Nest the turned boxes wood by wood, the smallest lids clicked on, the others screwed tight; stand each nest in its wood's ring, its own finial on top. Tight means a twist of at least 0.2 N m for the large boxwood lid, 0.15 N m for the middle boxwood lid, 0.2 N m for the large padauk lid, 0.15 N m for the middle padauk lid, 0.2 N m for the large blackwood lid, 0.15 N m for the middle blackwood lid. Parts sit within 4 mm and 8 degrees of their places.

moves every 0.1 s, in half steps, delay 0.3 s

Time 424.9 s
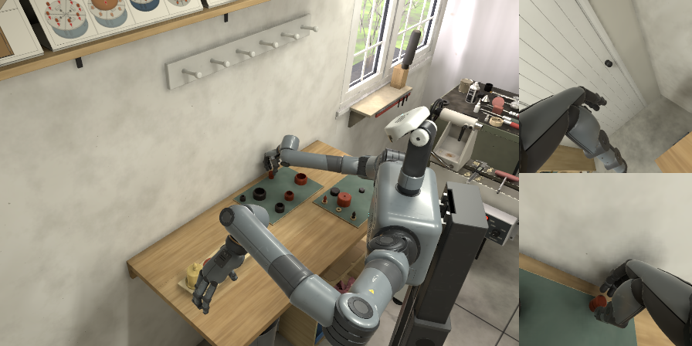C537 R522807668500600501447499585028t516524624i525568624m506570625r487542559e615757603 L476735435501600500575499566096t517513622i529394623m506393625r482393621e548690380

Rt500504500i500498500m500497500r500499504
Rt500505500i499493500m500495500
R500500500502500499500t500505500i500496500m500495500
Rt500504500i500496500m500495500
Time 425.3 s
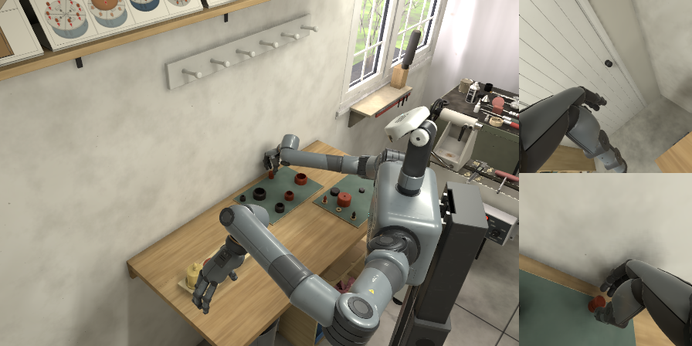C537 R522806668500600501447499585029t516524624i526569624m506570625r487541565e615757603 L476735435501600500575499566096t517513622i529394623m506393625r482393621e548690380

R500502500t500504500i500496500m500495500
R500506500t501502500i500499500m500499500
R500508500t501507498i500497499m500497498r500500499
R500512500t500501500i500499500m500499500r500500501
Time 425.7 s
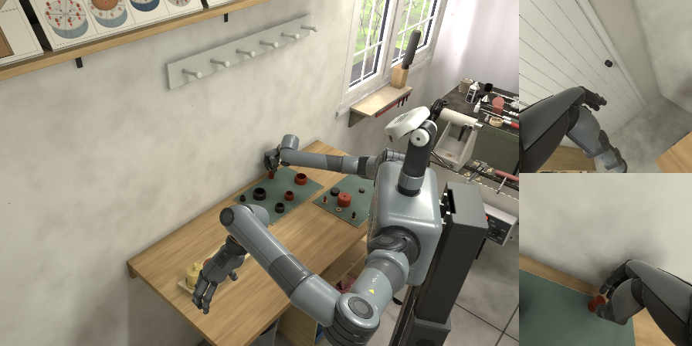C537 R522807668501600502447499585016t516531624i525563624m506563625r487541566e614757603 L476735435501600500575499566096t517513622i529394623m506393625r482393621e548690380

R502518499t500505498i500497499m500497499r500500499
R502522499t500504499i500498500r500500498
R502524499m500496499r500500497
R500524500i500499500r500500497
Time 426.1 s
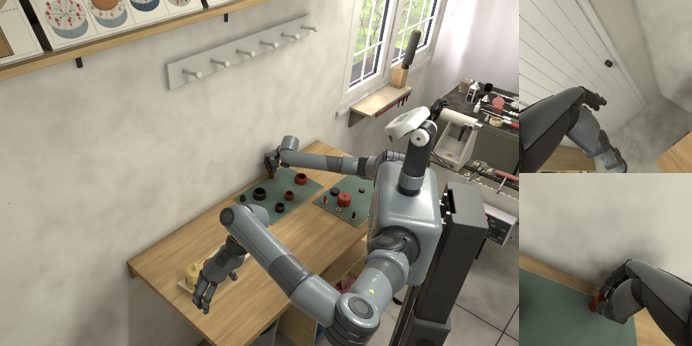C537 R522808668500600502447498585012t517533623i525561624m506562624r487541566e614757603 L476735435501600500575499566096t517513622i529394623m506393625r482393621e548690380

hold
hold
hold
R501506502t501502500m500498499
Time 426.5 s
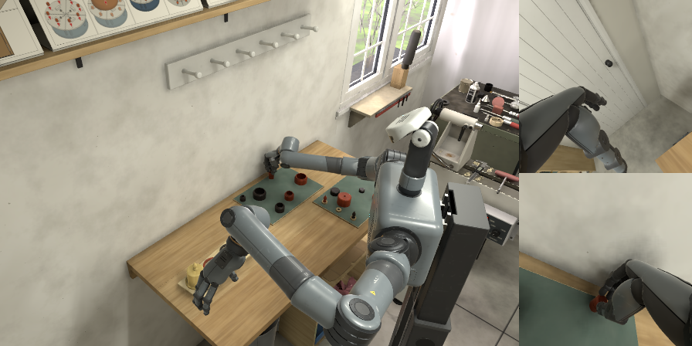C537 R522809668500600503447498585011t517533623i525560624m506562625r487541563e614758603 L477735435501600500575499566096t517513622i529394623m506393625r482393621e548690380

R501492502t500499500m500499500
R501490502i500501500m500501500
R501490502t500498500i500502500m500502500
R502494499t500496500i500505500m500505500r500500501e502492506
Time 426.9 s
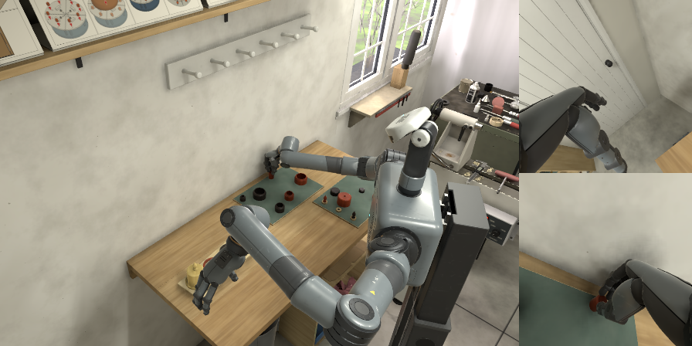C537 R522808668501600502447499585012t517533623i525560624m506562625r487541562e614757603 L476735435501600500575499566096t517513622i529394623m506393625r482393621e548690380

R500498497t500491501i501510501m500509500r500500502
R500508500r500500503
R500516500t500494500r500500503
R500516500t500497500i500502500
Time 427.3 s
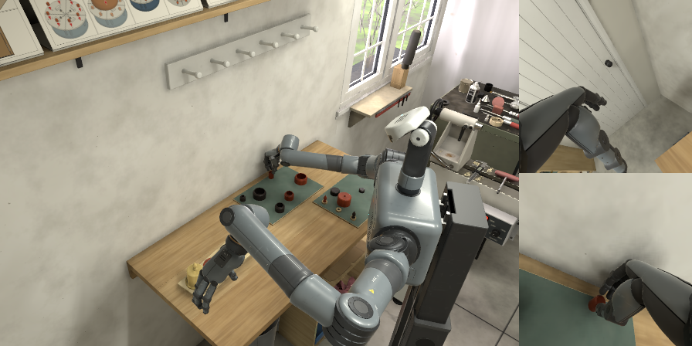C537 R522807668501600502447499585018t517530623i525564624m506565625r487541563e614757604 L476735435501600500575499566096t517513622i529394623m506393625r482393621e548690380

R500512500
R500506500
R500504500
hold
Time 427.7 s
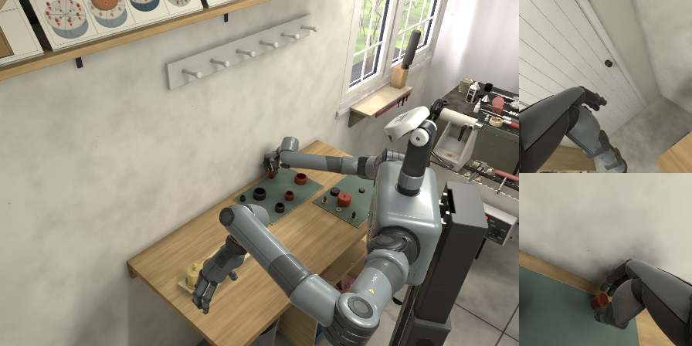C537 R522810669501600502447499585032t517522624i526571625m506571625r487541566e614757603 L476735436501600500575499566096t517513622i529394623m506393625r482393621e548690380

hold
hold
Rt500506500i499494500m500494500
R497498500
Rt500505500i499494500m500494500
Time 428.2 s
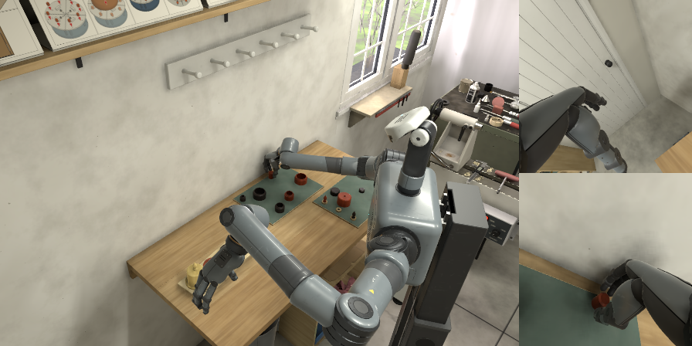C537 R522811669501600502447499585033t517522624i526571625m506572625r487541566e614757603 L476735435501600500575499566096t517513622i529394623m506393625r482393621e548690380

Rt500504500i499494500m500494500
Rt500499500i499494500m500494500
Rt500503499i500498499m500498499
Rt501511497i500496498m500497497r500500498
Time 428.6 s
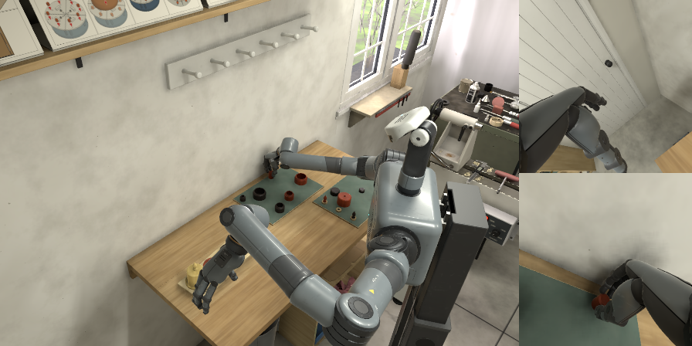C537 R522810669501600502447499585021t517527624i525565625m506565625r487541566e613757603 L476735435501600500575499566096t517513622i529394623m506393625r482393621e548690380

Rt502519495i500495498m500495497r500500497
Rt502518495i499493498m500493497
Ri499491497m500492497r500500497
Rr500500497
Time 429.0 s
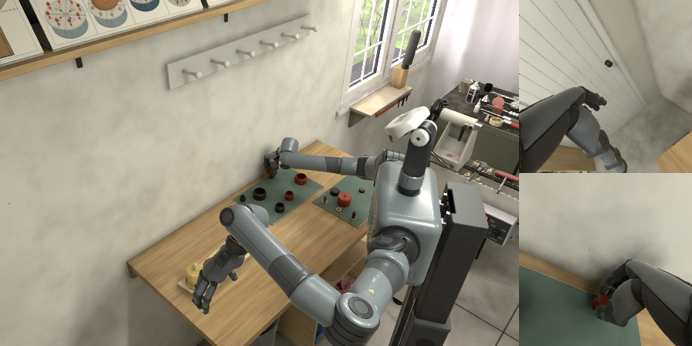C537 R522810669501600502447499585019t517528623i525563625m506564624r487541565e613757603 L476735435501600500575499566096t517513622i529394623m506393625r482393621e548690380

hold
Rr500500497
R500496500
R500482500t501513496i499493498m500493497r500501497
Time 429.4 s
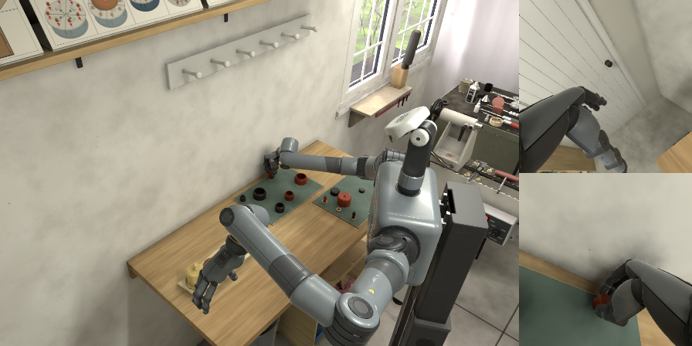C537 R522810669501600502447499585018t517529623i525563624m506564624r487541561e613757603 L476735435501600500575499566096t517513622i529394623m506393625r482393621e548690380

R501470502t501511497i500494498m500494498
R501476502
R502492499r500501499
hold
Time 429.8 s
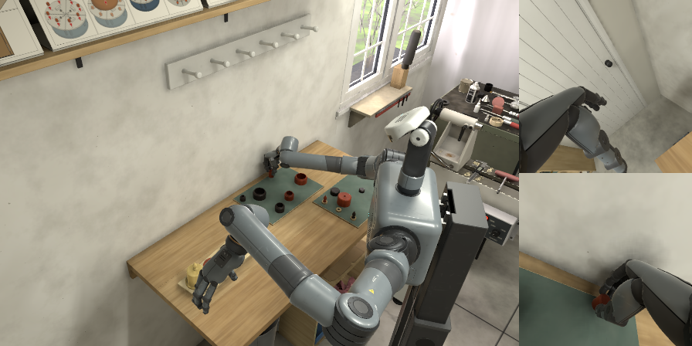C537 R521808669500600502447499585018t517529623i525563624m506564624r487541558e614757603 L476735435501600500575499566096t517513622i529394623m506393625r482393621e548690380

hold
R505476491497496500500
R512454477498488501500
R528454452500462500500t501512497
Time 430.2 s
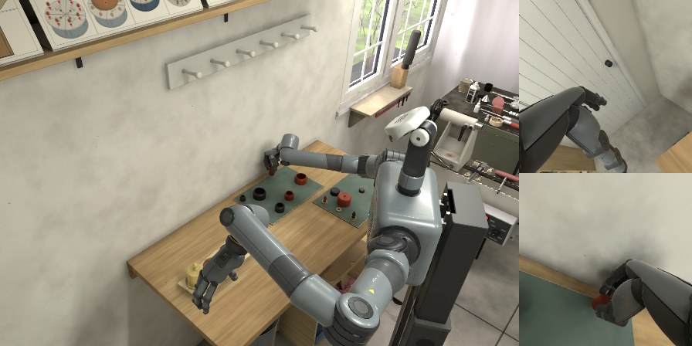C537 R522806669501600502447499585018t517528623i525563624m506564624r486542557e614756604 L476735435501600500575499566096t517513622i529394623m506393625r482393621e548690380

R540468426500434500500t501514496i499493498m500493497
R546480414498420501500t501516496i499492498m500492497
R546492411497416500500t502516495
R544498412497414500500
